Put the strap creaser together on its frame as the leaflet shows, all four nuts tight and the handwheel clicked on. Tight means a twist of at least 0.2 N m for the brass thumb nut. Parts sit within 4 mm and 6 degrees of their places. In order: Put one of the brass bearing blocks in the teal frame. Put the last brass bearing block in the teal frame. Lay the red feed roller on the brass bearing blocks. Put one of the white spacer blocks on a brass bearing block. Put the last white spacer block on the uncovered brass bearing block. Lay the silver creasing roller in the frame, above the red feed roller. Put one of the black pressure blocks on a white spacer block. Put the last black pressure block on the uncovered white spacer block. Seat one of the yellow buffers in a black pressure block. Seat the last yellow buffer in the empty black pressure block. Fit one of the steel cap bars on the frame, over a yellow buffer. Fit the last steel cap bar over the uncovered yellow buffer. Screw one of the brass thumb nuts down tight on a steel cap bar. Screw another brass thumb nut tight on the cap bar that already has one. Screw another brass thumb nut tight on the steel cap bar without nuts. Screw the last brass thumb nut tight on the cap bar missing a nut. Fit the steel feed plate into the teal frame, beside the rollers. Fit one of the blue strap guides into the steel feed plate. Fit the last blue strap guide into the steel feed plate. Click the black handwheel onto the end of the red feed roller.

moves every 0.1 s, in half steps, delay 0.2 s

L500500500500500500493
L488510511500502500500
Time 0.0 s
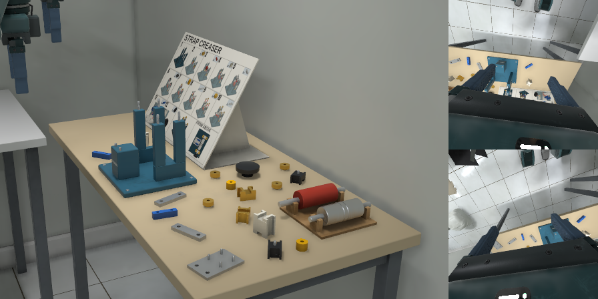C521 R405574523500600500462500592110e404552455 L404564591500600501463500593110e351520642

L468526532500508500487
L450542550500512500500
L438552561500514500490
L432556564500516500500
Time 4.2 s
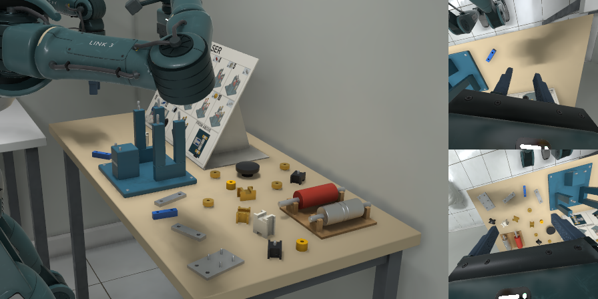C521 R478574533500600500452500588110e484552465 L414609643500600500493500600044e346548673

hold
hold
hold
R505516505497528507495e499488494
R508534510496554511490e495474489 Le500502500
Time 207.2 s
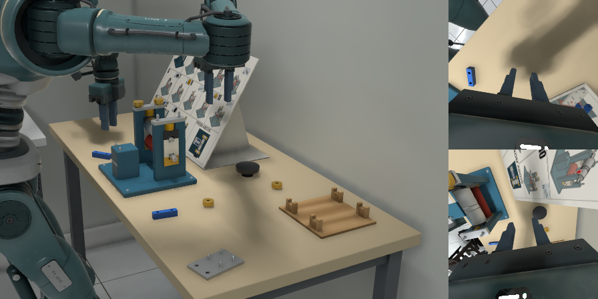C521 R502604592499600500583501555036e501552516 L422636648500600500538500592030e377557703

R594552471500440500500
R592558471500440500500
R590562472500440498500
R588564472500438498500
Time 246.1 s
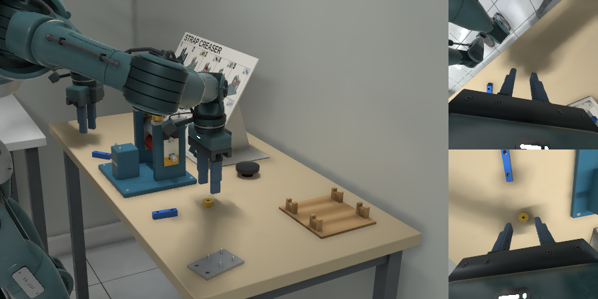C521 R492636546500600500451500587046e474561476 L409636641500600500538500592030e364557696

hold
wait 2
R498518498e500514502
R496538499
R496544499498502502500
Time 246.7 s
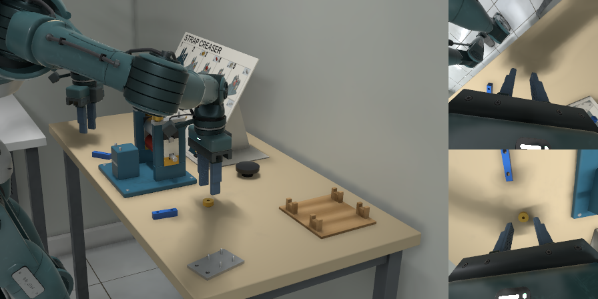C521 R492636546500600500451500587042e474562476 L409636641500600500538500592030e364557696

R498536500
R500522500500500500500
R500508500
hold
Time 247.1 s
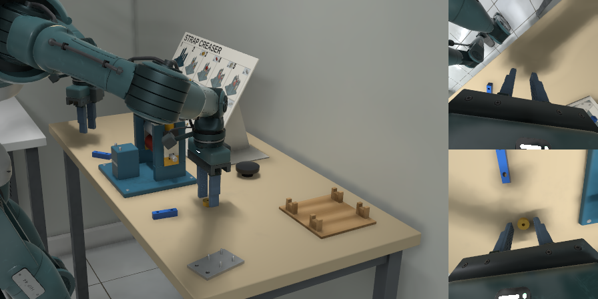C521 R492644546499600499452500588042e474565477 L409636641500600500538500592030e363557696

R500500500500500500473
hold
hold
hold
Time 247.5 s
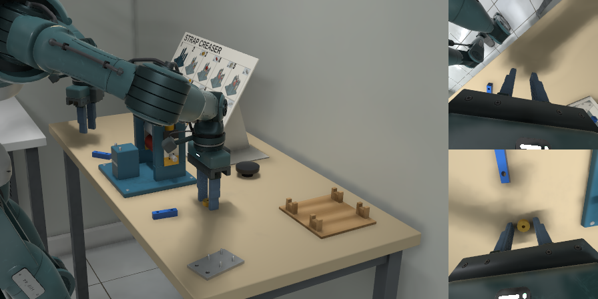C521 R492645546499600500452500588031e474565477 L409636641500600500538500592030e363558696

hold
hold
R500496500
R500474500500500500490
R500450500
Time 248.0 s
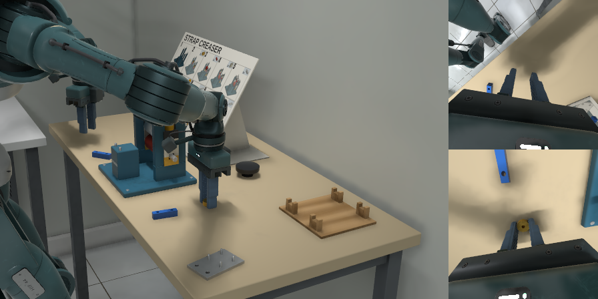C521 R492645546499600500452500588023e474565477 L409636641500600500538500592030e363558696

R498430500
R498418502
R496416511500496500500
R490418521500490500500
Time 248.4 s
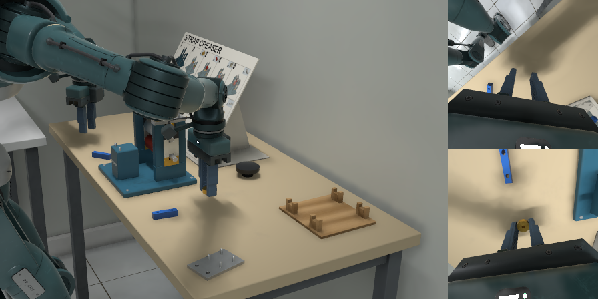C521 R491636546499600500452500588023e474562475 L409636641500600500538500592030e363558696

R482420537500484500500
R473424553500476500500
R466428567500470500500
R461436572500466500500e536480568
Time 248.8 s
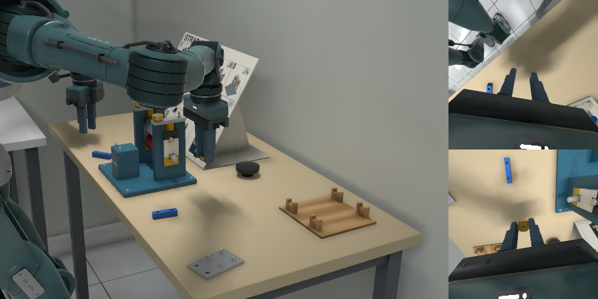C521 R489618550500600500446500584023e475557476 L409636641500600500538500592030e363558696

R459440575500466500500e535478572
R460442577500466500500e532478579
R461450574500466500500e527480584
R466466567500470500500e520482573
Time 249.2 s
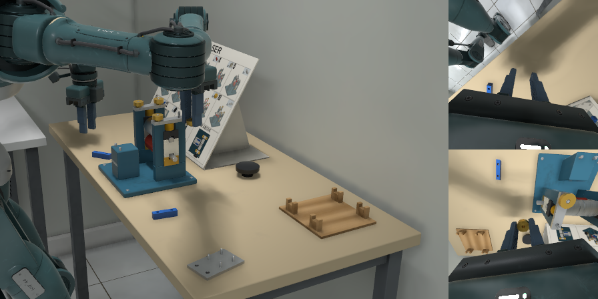C521 R481604565500600500428500569023e482553490 L409636641500600500538500592030e363557696

R479498542500480502500
R491524514
R498526500
R500516500
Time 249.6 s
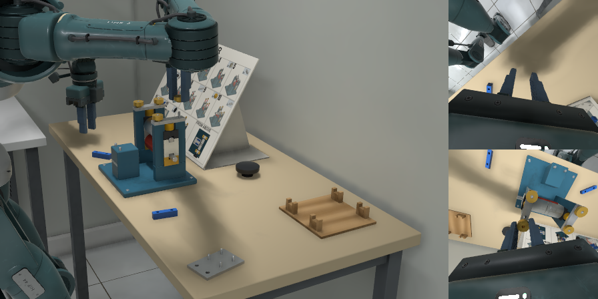C521 R474598578500600499414500552023e487551505 L409636641500600500538500592030e363557696

hold
hold
hold
hold
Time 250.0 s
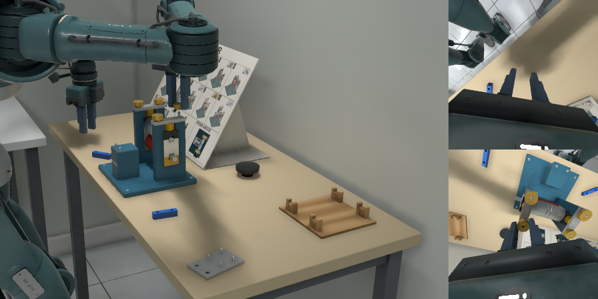C521 R474601578500600499415500552023e487552504 L409636641500600500538500592030e363557696

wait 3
R500502500500500498500
R500506500
R500508500
R500510500
R500510500
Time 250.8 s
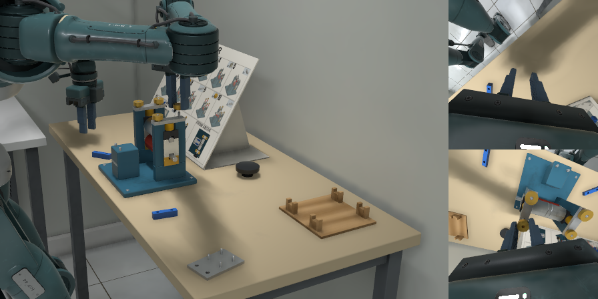C521 R474601578500600499415501552023e487552505 L409636641500600500538500592030e363557696

R500510500
R500510500
R500510500
R500510500
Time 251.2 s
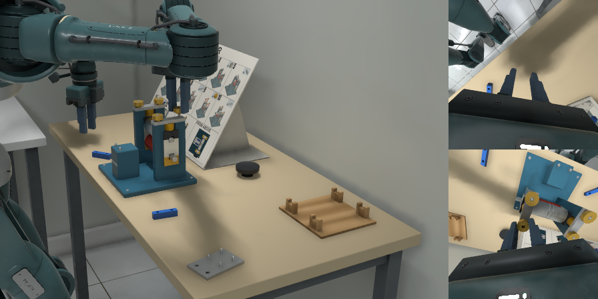C521 R474603578500600499415501552023e487553504 L409636641500600500538500592030e363557696

R500510500
R500500500500500500500
hold
hold
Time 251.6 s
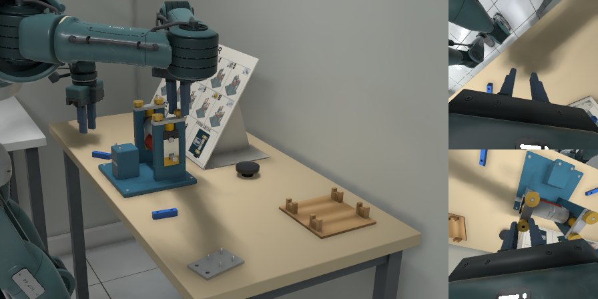C521 R474605578500600499415501552022e487554504 L409636641500600500538500592030e363557696

hold
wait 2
R500500500500506500500
R500500500500544500500
R500500500500588500500
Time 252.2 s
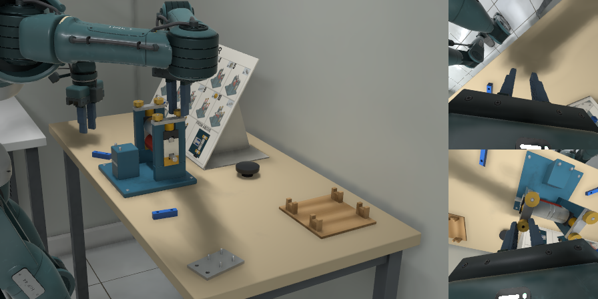C521 R474605578500600499415501553022e487554504 L409636641500600500538500592030e363557696

R500500500502608498500
R500500500502612498500
R500500498502614500500
R500500498500616500500e500500500
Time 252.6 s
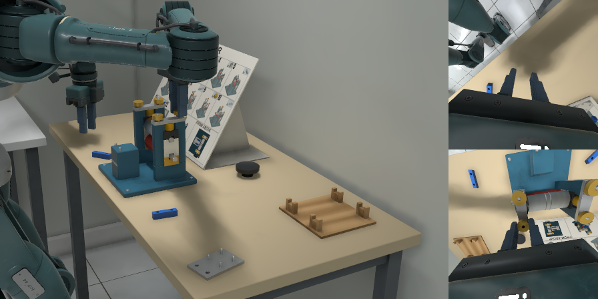C521 R474605578501600500462501592022e487555504 L409636641500600500538500592030e363557696

R502500498500614500500
R502500498500612500500
R502500498500614500500
R502500498502616498500e500496500
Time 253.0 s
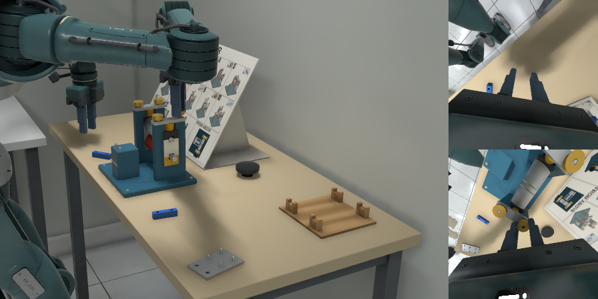C521 R474605579500600499543500590022e486555505 L409636641500600500538500592030e363557696

R500500498502614498500
R499500496502612500500
R499500496500614500500
R499500496500614500500
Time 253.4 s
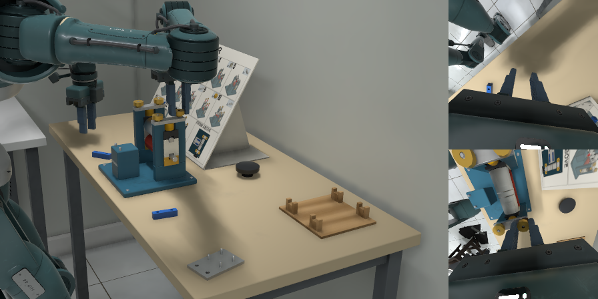C521 R474605579501600499592500539022e487555505 L409637641500600500538500592030e363558696

R499500496500616498500
R499500496500614498500
R499500496500612500500e500500498
R499500496500614500500
